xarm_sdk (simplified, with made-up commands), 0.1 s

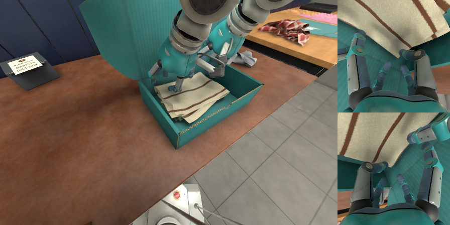R 502 -121 95, 37 24 -90, 84 33 44, 29, tips 0 -25 123, 75 0 122, 0 18 123, -33 0 124. L 423 2 93, 36 24 -90, -84 -32 -43, 29, tips 0 25 123, 76 0 122, 0 -18 123, -33 0 123. Base. Head 0 52. Camera 152 0 288, 61 0 -79, 0 -100 0
right.set_servo_cartesian([502.0, -120.5, 94.9, 154.0, -4.7, 113.6])
right.set_gripper_position(198)
right.move_thumb(0.0, -24.9, 123.0)
right.move_index(75.1, 0.0, 121.7)
right.move_middle(0.0, 17.9, 123.1)
right.move_ring(-33.3, 0.0, 123.5)
left.set_servo_cartesian([422.9, 2.5, 93.2, -154.6, 5.0, -66.6])
left.set_gripper_position(195)
left.move_thumb(0.0, 24.5, 123.4)
left.move_index(75.6, 0.0, 122.1)
left.move_middle(0.0, -17.8, 123.0)
left.move_ring(-33.0, 0.0, 123.0)
base.move(0.0, 0.0, 0.0)
head.move(0.1, 52.0)

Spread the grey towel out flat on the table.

right.set_servo_cartesian([501.4, -121.0, 101.9, 154.0, -4.7, 113.6])
right.set_gripper_position(200)
right.move_index(74.9, 0.0, 121.7)
right.move_ring(-33.3, 0.0, 123.6)
left.set_servo_cartesian([422.3, 1.9, 99.7, -154.6, 5.0, -66.6])
left.move_thumb(0.0, 24.7, 123.5)
left.move_index(75.9, 0.0, 121.8)
left.move_middle(0.0, -17.3, 122.8)
left.move_ring(-33.4, 0.0, 123.7)
head.move(0.1, 51.9)
